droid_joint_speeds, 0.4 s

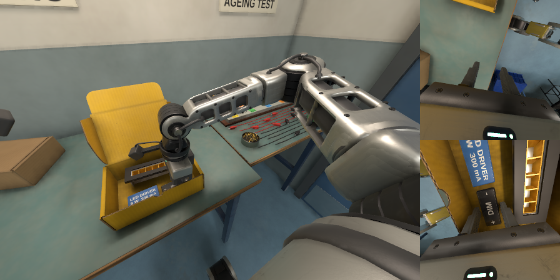R joints 98 34 -105 117 -87 70 -8, 366 -70 20, 0 14 -99, 100 -2 0, 44. L joints 131 49 -105 126 -61 97 -18, 314 193 188, 1 14 -99, -100 2 0, 46. Torso joints 302. Base. Head -29 40. Camera 114 -42 384, 67 -38 -64, -49 -87 0

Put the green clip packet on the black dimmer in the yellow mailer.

[0.03, 0.01, 0.03, 0.01, 0.04, 0.03, 0.00, 0.60, 0.00, 0.00, 0.00, 0.00, 0.00, 0.00, 0.00, 0.58, 0.000, 0.000, 0.000, 0.000, 0.00, 0.00]
